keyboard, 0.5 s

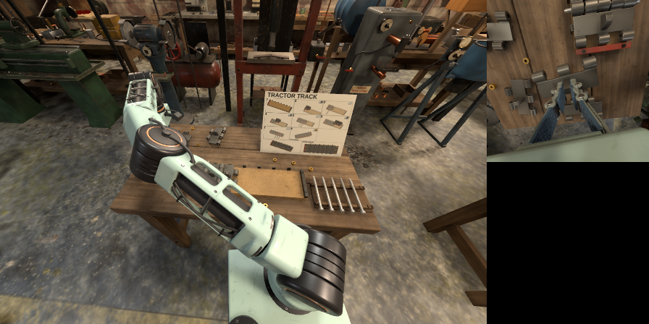R -323 522 533, 0 100 0, 5 0 -100, 13. Base. Camera 641, 0 77 64, 100 0 0

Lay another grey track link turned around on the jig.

> d38 r19 s14 q21 x13
